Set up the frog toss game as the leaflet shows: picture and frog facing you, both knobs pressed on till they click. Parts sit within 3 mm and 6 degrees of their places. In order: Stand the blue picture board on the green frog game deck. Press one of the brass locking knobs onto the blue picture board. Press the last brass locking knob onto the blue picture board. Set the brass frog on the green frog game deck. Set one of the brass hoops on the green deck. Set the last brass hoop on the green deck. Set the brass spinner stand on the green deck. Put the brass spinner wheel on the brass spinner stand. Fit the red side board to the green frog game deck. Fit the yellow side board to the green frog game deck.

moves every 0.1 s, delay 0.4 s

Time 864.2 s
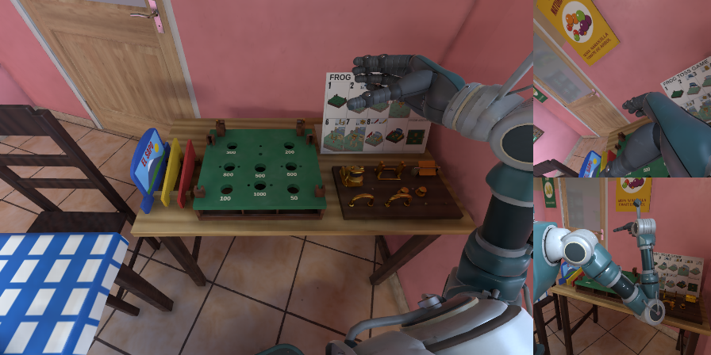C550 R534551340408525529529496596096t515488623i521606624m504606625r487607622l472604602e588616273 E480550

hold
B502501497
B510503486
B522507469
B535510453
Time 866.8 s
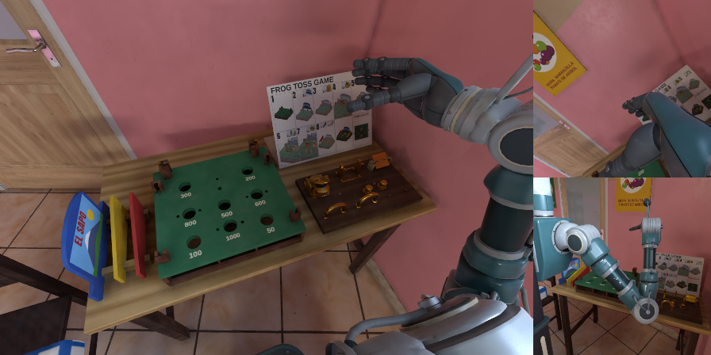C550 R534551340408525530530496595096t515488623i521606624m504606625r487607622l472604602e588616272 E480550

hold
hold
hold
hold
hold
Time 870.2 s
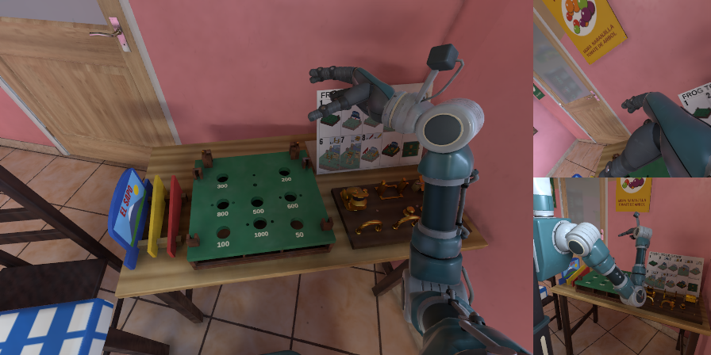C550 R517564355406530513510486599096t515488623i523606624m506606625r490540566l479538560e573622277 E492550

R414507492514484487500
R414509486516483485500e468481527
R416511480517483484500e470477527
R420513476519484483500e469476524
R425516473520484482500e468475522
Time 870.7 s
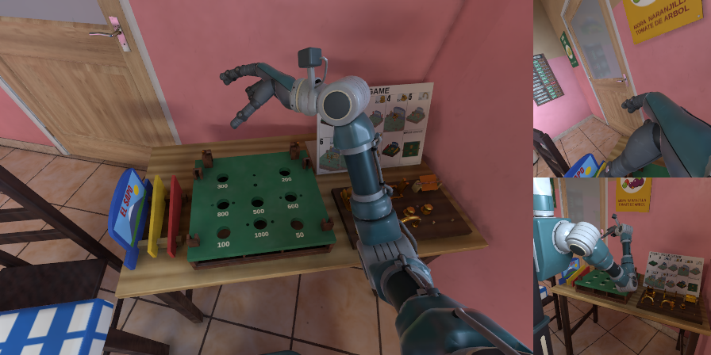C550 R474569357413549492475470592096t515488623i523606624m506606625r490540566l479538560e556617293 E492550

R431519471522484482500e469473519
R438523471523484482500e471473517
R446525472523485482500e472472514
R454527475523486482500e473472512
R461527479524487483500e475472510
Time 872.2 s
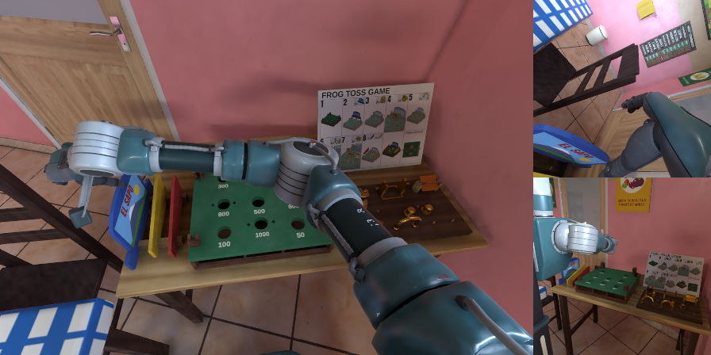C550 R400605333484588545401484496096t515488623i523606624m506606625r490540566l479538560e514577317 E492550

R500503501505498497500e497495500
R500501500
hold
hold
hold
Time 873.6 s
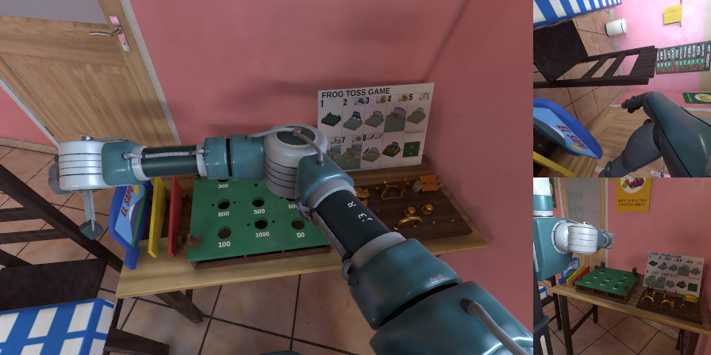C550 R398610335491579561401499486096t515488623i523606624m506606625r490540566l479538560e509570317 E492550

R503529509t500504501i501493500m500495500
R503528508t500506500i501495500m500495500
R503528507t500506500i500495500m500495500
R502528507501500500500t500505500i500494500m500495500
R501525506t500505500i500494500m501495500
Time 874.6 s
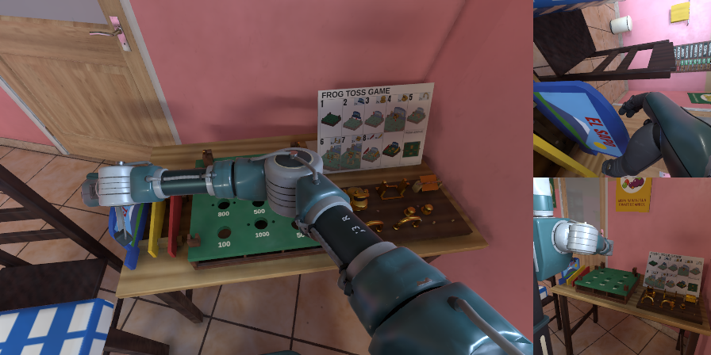C550 R399631341491578562401501485076t515501624i524589625m506594625r490540566l479538560e509581314 E492550

Rt500505500i500495500m500495500
Rt500505500i500495500m500495500
Rt500505500i500495500m500495500
Rt500505500i500495500m500495500
Rt500504500i500495500m500495500
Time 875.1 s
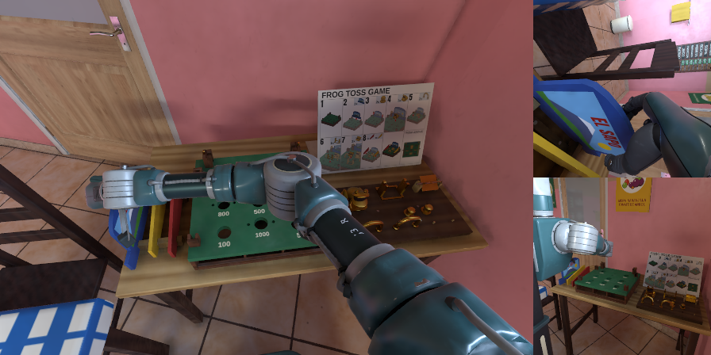C550 R399633342491578562401500485060t515508624i524580625m506586625r490540566l479538560e509582313 E492550

Rt500504500i500495500m500495500
Rt500504500i500495500m500495500
Rt500504500i500495500m500495500
Rt500504500i500495500m500495500
Rt500504500i500495500m500495500
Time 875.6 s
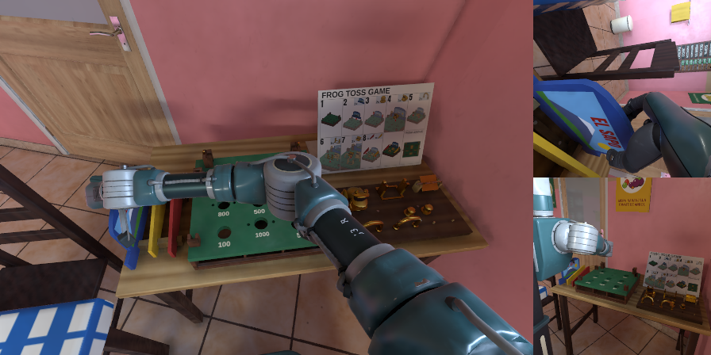C550 R399633342491578562401500485044t515516624i524572625m506578625r490540566l479538560e509582313 E492550

Rt500504500i500495500m500495500
Rt500504500i500495500m500495500
Rt500504500i500495500m500495500
Rt500505500i500495500m500495500
Rt500505500i500495500m500495500
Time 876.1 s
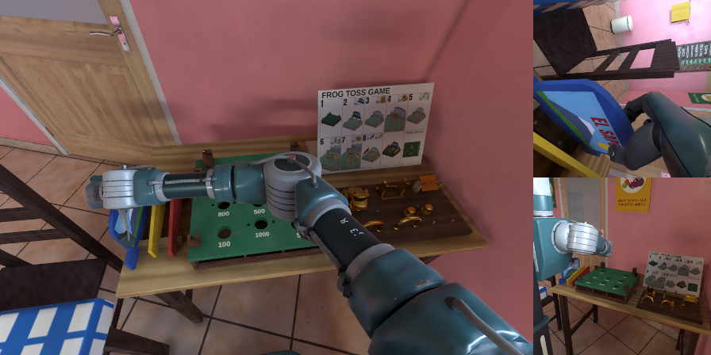C550 R399633342491578562401500485030t515522624i524564625m506570625r490540566l479538560e509582313 E492550

Rt500505500i500495500m500495500
Rt500505500i500494500m500495500
Rt500505500i500495500m500495500
Rt500503500i500499500m500495500
Rt499500500m500495500
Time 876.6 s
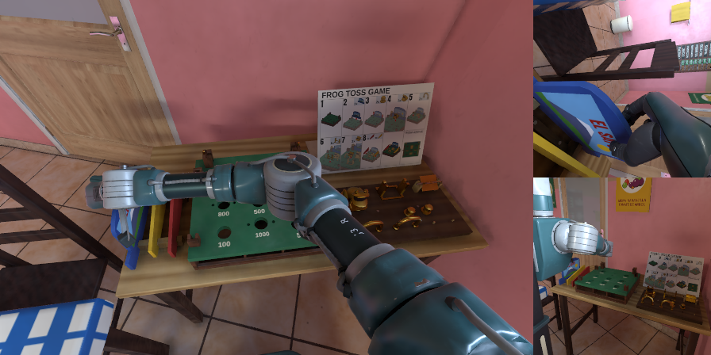C550 R399633342491578562401500485016t515528624i524556626m506562625r490540566l479538560e509582313 E492550

Ri499499499m500494500
R500493499t500508498i499494498m500498499l500501499
R500482499t501517495i498491497m499496497r500501498l500500498
R501474499t502524492i497488496m499493495r500500497l501500497e501483506
R502471499500501500500t502523492i496487495m499492495r500500497l501500497
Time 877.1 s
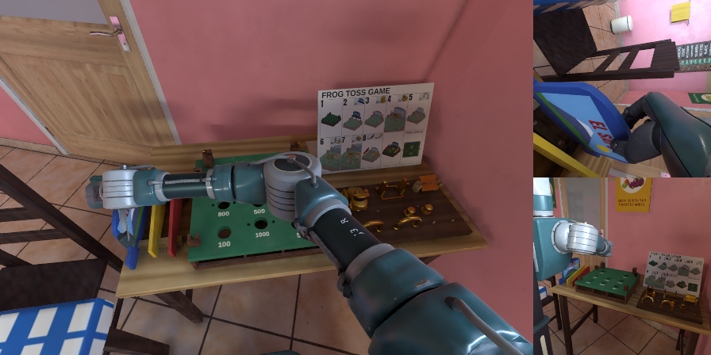C550 R399633342491578562401500485009t515531625i524554626m506554626r490540566l479538560e509582313 E492550

R504468501500505500500i496486494m500491495r500500497
R507465504500509501500r500500497l500500497
R511460506500513501500r500500497
R514456508499517500500i496488495r500500497l500500498
R517458510499518500500m498491495r500501497l500501498e500468505
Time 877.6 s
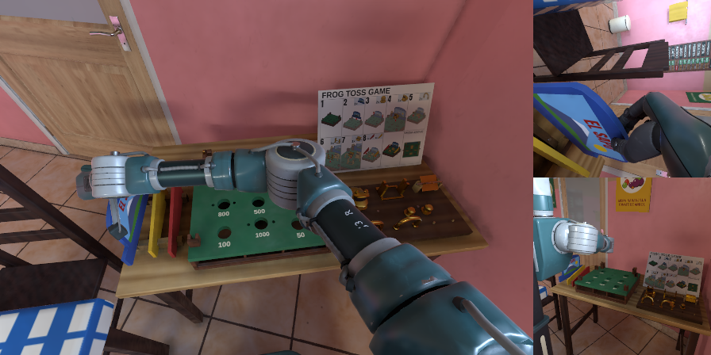C550 R400622342492578562401500487005t515533624i524553626m506553625r490540563l479539557e510577315 E492550

R520463512499518500500e501465505
R524469515500518501500e505475504
R528476517499518501500r499501499l500501499e509483504
R532483520499518500500
R534488522499518500500e513490504
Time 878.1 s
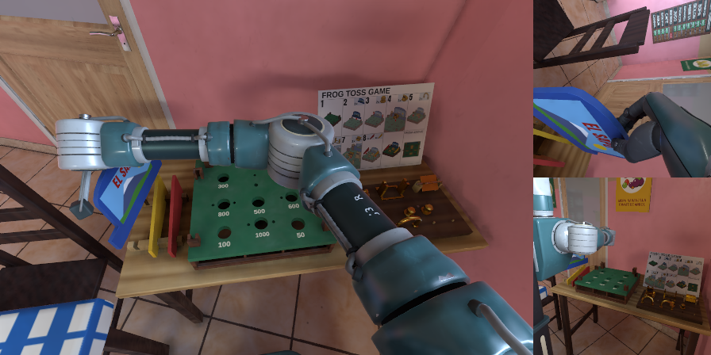C550 R408601347508579561401499514005t515533625i525552626m507553625r491540558l479540553e510566318 E492550

R536492523500518500500r500501499l500501499e515490505
R538495524500518500500e516493504
R539497525499518500500e517495503
R539497525499518501500
R540497525500518500500t504523492i496487495r500501499
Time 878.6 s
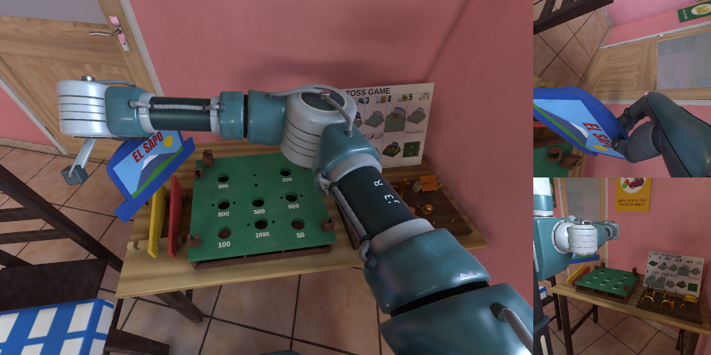C550 R425591358527580553412499547005t515533625i525552626m506553625r490541557l478541552e516556320 E492550

R540496525500518500500
R539497525499518500500
R539498526499518500500
R539498526499518500500e509499501
R540498525499518501500e509497501
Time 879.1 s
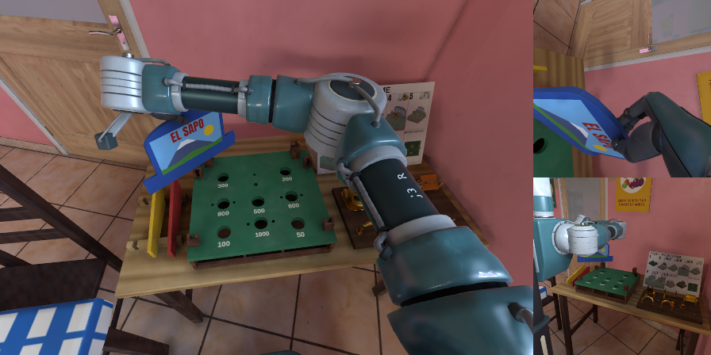C550 R447589372542581541432499574005t515533625i525552626m506553625r490543556l478542551e525553322 E492550

R540498525500518501500e507498501
R540498525500517500500
R537499524499516500500
R533502522499515500500
R522509514500511500500
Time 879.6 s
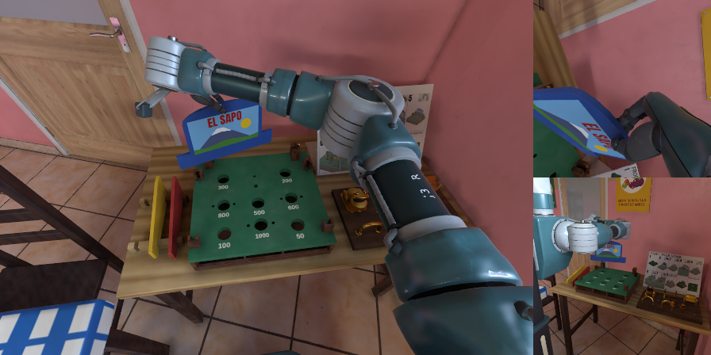C550 R469591386552582522461500592005t515533625i525552626m506553625r490543556l478542551e531554323 E492550

R509515505
R501513500
hold
R499500498
R499499498
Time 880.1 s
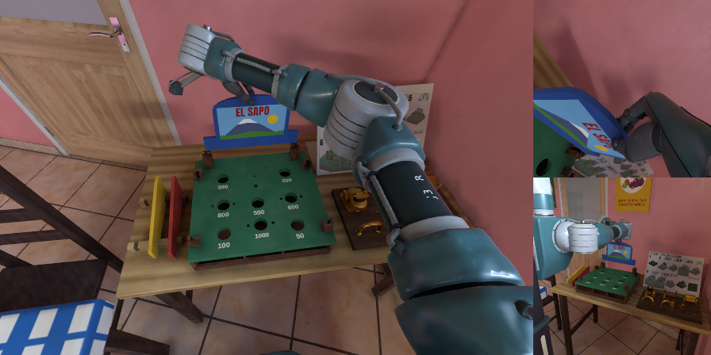C550 R486593396556583507486501599005t515533625i525552626m506553625r490543556l478542551e533555323 E492550

Rt504523491i495486494m500492496
hold
hold
R497498498
hold
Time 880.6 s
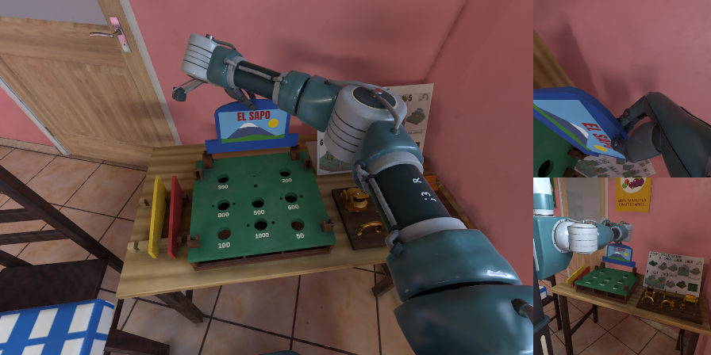C550 R486596397556583508485500599005t515533625i525552626m506553625r490543556l478542551e533557323 E492550

hold
hold
R499498499500501500500
R498497500502503500500
R497497501503505500500
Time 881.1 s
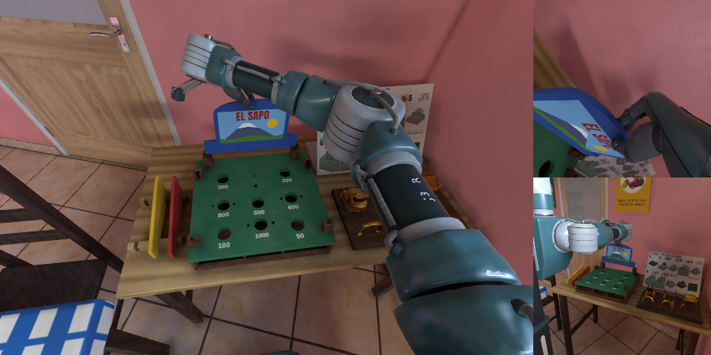C550 R486596396556583508485500599005t515533624i525552626m507554625r490543556l478542551e533557323 E492550

R497497501503505500500
R497498500502504500500
R499500499
R499503498
R499504498e497501500
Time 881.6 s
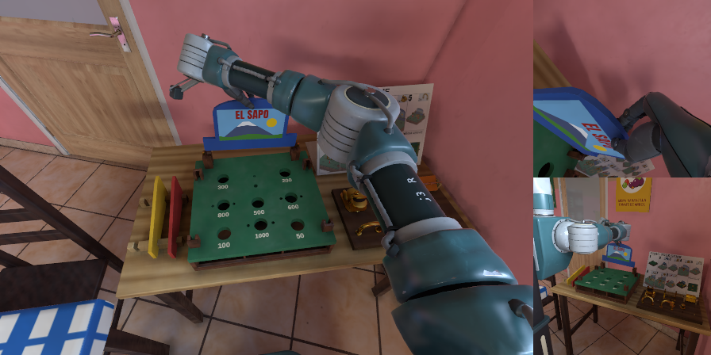C550 R485596397556583507490498600005t515533624i525552626m507554625r490543556l478542551e531557323 E492550

R499504499e497499500
R499504499
R499504498t505523492
R499504498
R499504499
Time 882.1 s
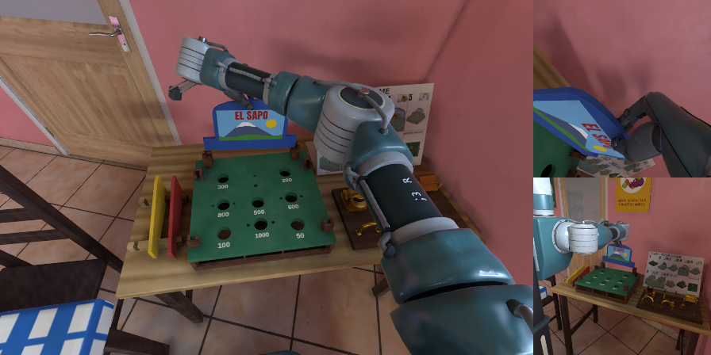C550 R485596398556582507493496600005t515533624i525552626m507554625r490543556l478542551e529557322 E492550

R499504499
R500504498
R503502498
R505500499
R502500499500500499500
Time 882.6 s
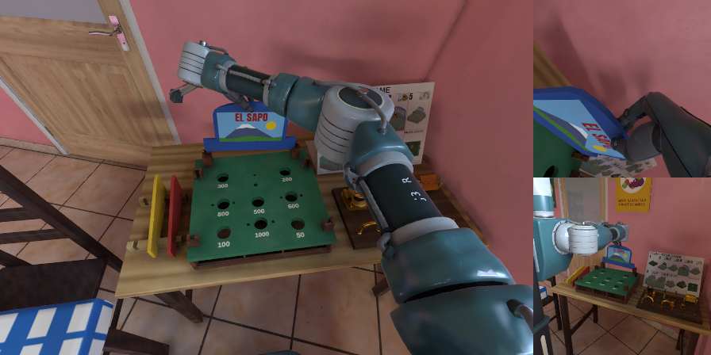C550 R485599398556582507493496600005t516533625i525552626m507554625r490543556l478542551e529557322 E492550

R497501498500500498500
R494502497500500497500
R494503498501500497500
R495503498501500497500
R496503498501500497500
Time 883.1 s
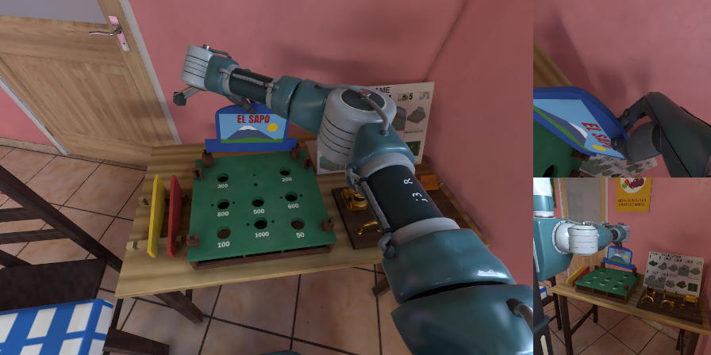C550 R486600398557582507493497600005t516533625i525552626m507554625r490543556l478542551e530558323 E492550

R495503498500500497500
R495504498500500497500
R496502498
R498501498500500501500
hold
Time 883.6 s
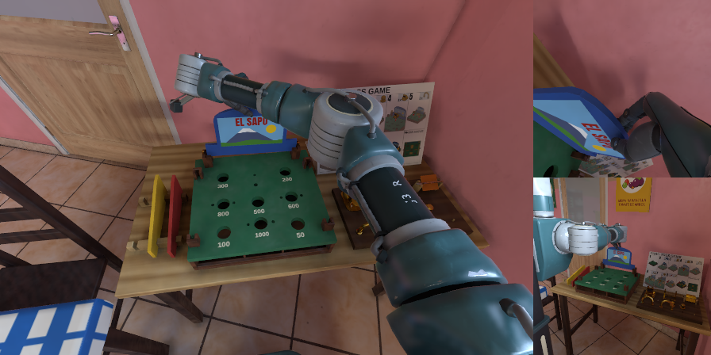C550 R484602397561579508493496600005t516533625i525552626m507554625r490543556l478542551e526559322 E492550

R500499498
Rt506523491
hold
hold
R499500499
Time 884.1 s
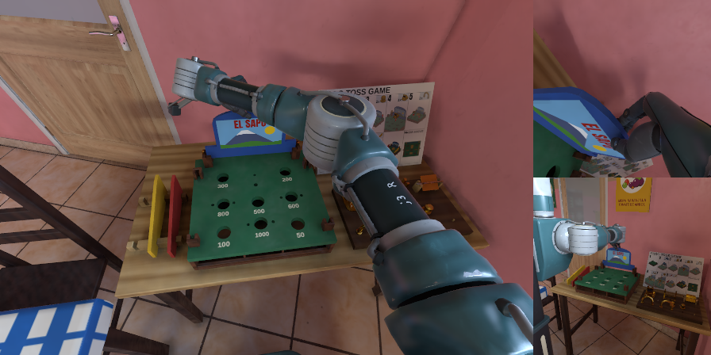C550 R483604397562578507493496600005t516533625i525552626m507554625r490543556l478542551e524560322 E492550

R499503499
R499505498
R500505498
R500504498501500500500
R499504498
R499504499
R499504499
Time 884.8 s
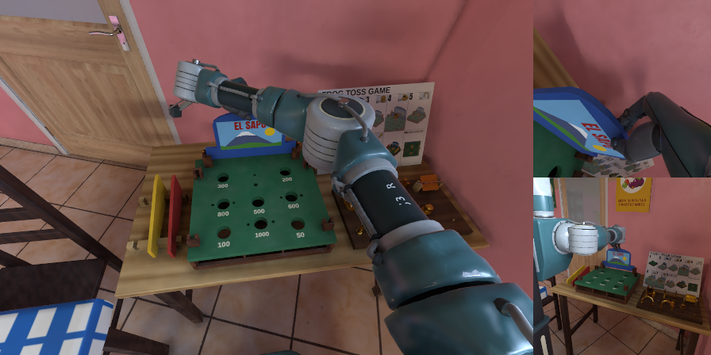C550 R483606397562578507493496600005t516533625i525552626m507554625r490543556l478542551e524561322 E492550

R499504498
R499505498
R499505498
R499504499
R499502499
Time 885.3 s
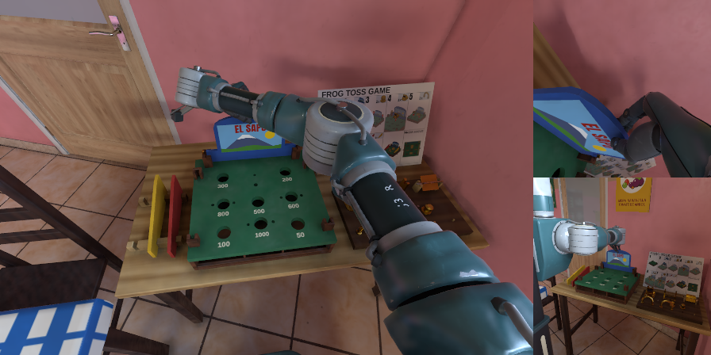C550 R483608397562578508493496600005t516533625i525552626m507554625r490543556l478542551e524562322 E492550

hold
hold
Rt503512496i497493497m499496498
Rt501500500i500499500m500499500
R500500498t500499500i500501500m500501500
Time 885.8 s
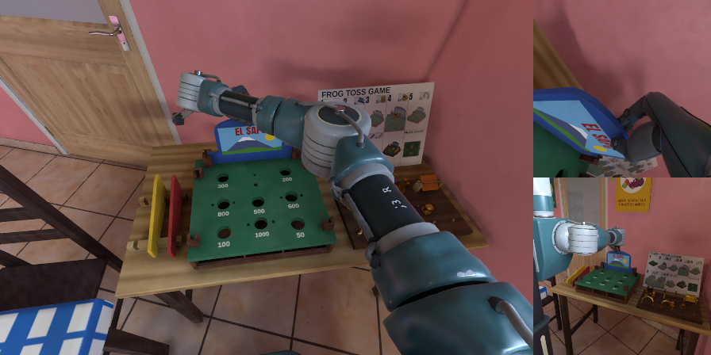C550 R483611398562578508493496600005t516533625i525552626m507554625r490543556l478542551e524564322 E492550

Rt500499500i500502500m500502500
Rt501499500i501505501m500503500
R500500499t501499500i500504500m500503500
Rt500494499i501514499m500509500r500499504l501498502
Rt500491499i500516499m500510500l501498503
Rt499495500i499513499m499508500r500498507l500498505
Rt499500500i499505499l500499504
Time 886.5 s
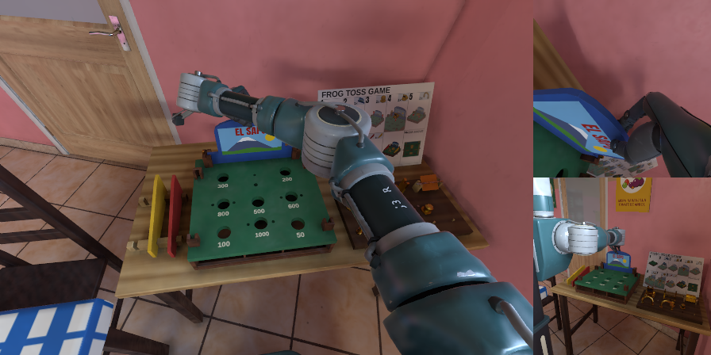C550 R483611397562578508493496600009t515530625i525553626m507556625r490543556l478542551e524564322 E492550

Rt500503500r500500503
Rt500503500r500500502l501500502
R498493498r500500502
R496483498l500500502
R498476496500499500500t500496500i500504500m500505500r500500502
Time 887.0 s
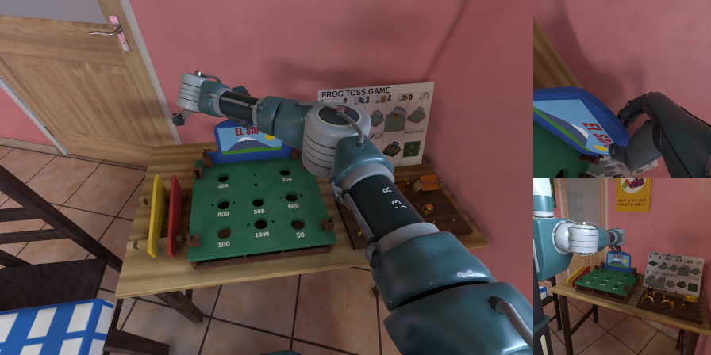C550 R483611397562578508493496600029t515523624i524568626m507567625r490541563l478539556e524564321 E492550

R504474493499498501500e514485502
R519480490498496504500e536487504
R537491486497494506500m500501500
R550499483496492508500
R553502481496491508500
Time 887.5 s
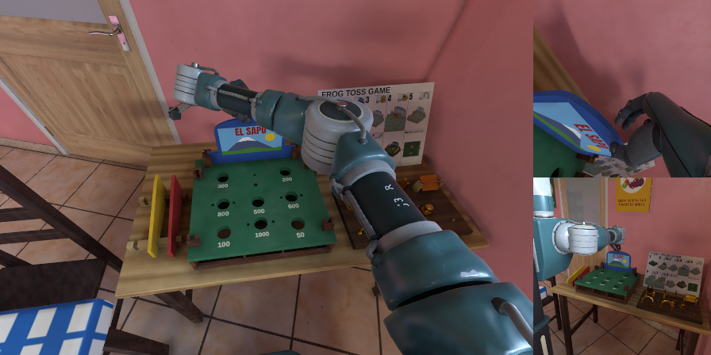C550 R482605397562578508492496600028t515525624i524569625m506569625r490541565l478539559e525561322 E492550

R553501481496491508500
R552501481496491508500e570503476
R552501481495490508500
R552501481495490508500
R552502481496491508500
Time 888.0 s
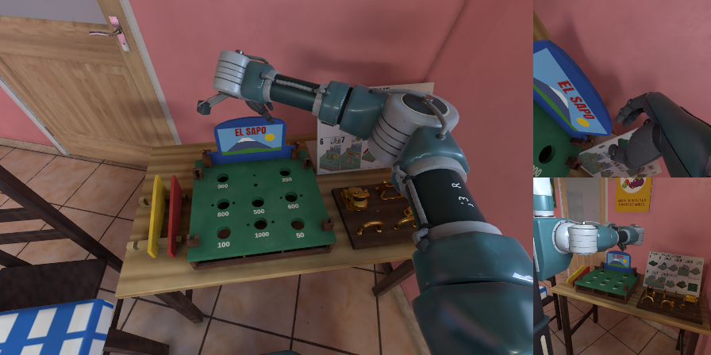C550 R501601390551585511480499598035t515522624i524572625m506572625r490541566l478539559e555559321 E492550

R552501481496491509500
R551501481495491509500
R551501482496491508500
R551502482496491508500
R551504482496491508500
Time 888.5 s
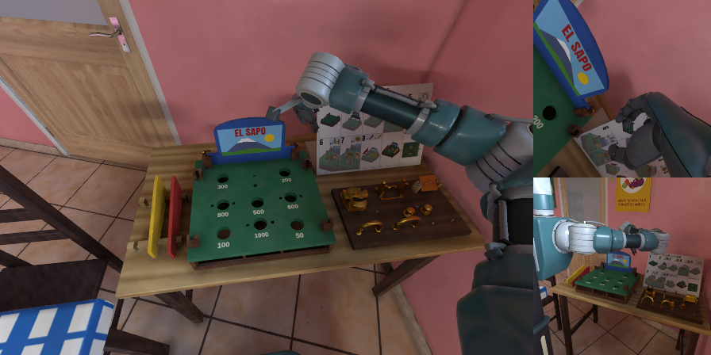C550 R529603381535593512462502593035t515522624i524572625m506572625r490541566l478539559e590562305 E492550

R551508483496492507500
R549513483497493506500
R547519483498495505500
R545524484498496503500
R541530485498497502500
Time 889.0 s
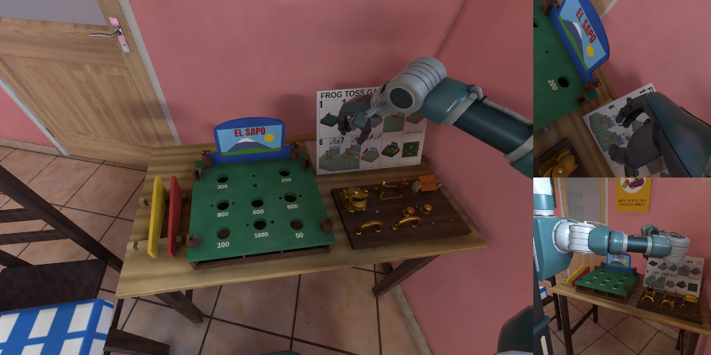C550 R556604371518598510447502585035t515522624i524572625m506572625r490541566l478539559e611561280 E492550

R538534486
R536537487
R534538487500500500500
R534539487
R534538488
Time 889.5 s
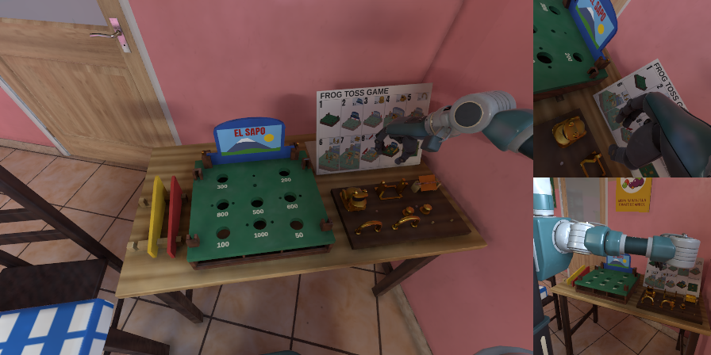C550 R581616363509599506439500579035t515522624i524572625m506572625r490541566l478539559e618559264 E492550

R533538488
R531538488
R523535490
R512529494
R503518497
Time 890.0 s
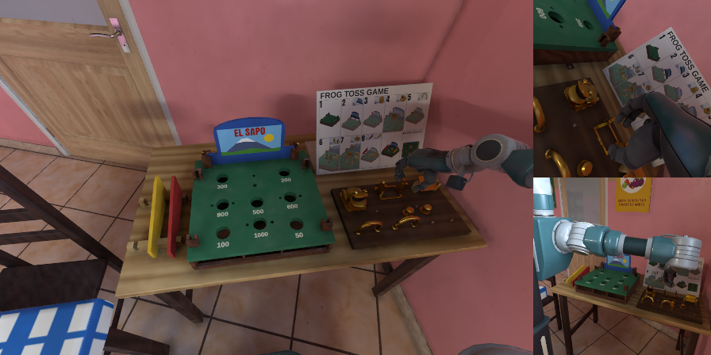C550 R601637356508599506439500579035t515522624i524572625m506572625r490541566l478539559e619559259 E492550

R499507499
hold
R499499499
hold
R498505497500499500500
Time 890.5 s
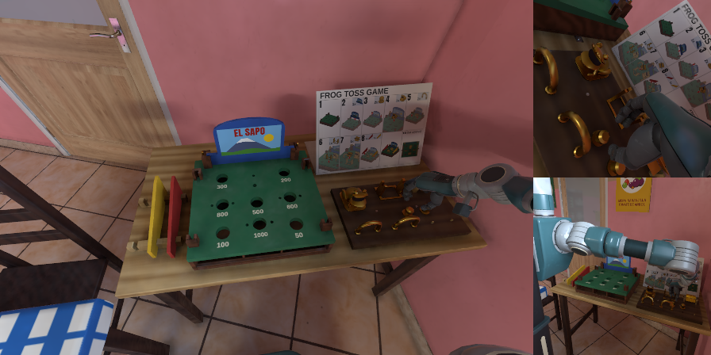C550 R612654352508599506439500579035t515522624i524572625m506572625r490541566l478539559e618564261 E492550

R496515494
R496521493
R497523496501500500500
R499517498
R499507499
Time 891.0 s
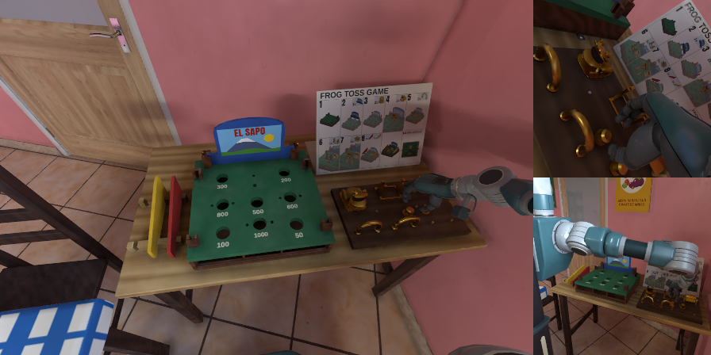C550 R612657352508599506438500579035t515522624i524572625m506572625r490541566l478539559e618565262 E492550

hold
hold
Rt500505500i500496500m500495500
R499499499
Rt500505500i500496500m500495500
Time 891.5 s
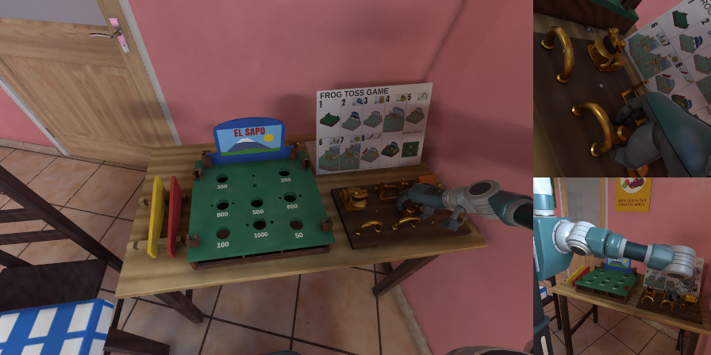C550 R611665351508599507438500579035t515522624i524572625m506572625r490541566l478539559e617569264 E492550

Rt500504500i500496500m500495500
Rt500504500i500496500m500495500
Rt500504500i500496500m500495500
Rt500501500i500496500m500500499
Rt500499500i500496500m500501499
Ri500495500
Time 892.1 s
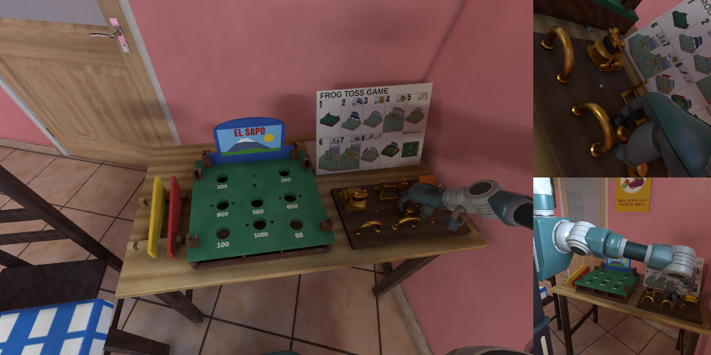C550 R611665351508599507438500579023t515528624i524567625m506566625r490541566l478539559e617569264 E492550

Rt500504499i499500500m500498500
Rt501510498i499499499m500496499r500500498l501500499
Rt500508498i499500499r500500497l501500497
Ri500498499
Rt500507498i500497499m500496499r500500497l501500497
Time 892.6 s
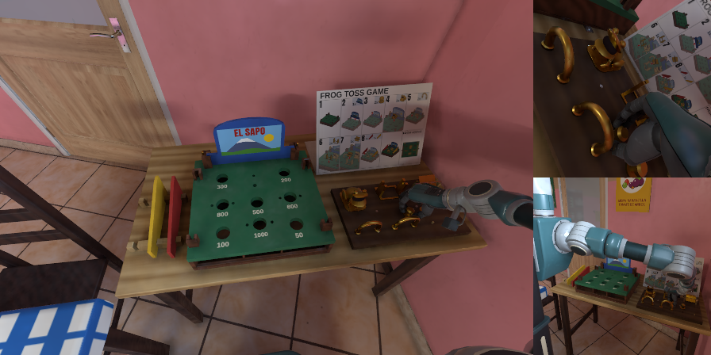C550 R611665351508599507438500579020t515528625i524561626m506565625r490541566l478539559e617569264 E492550

Ri500496499r500500497
Rr500500497l500500498
Ri499497499m499495498r500500497l500500498
hold
Rr500501497l500501498
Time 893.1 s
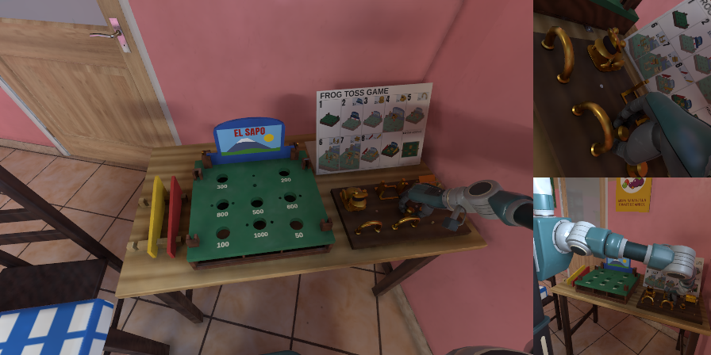C550 R611665350508599507438500579017t515531624i524562625m507564625r490541563l479539556e617569264 E492550

R499498500
hold
Rr499501499l500501499
hold
hold
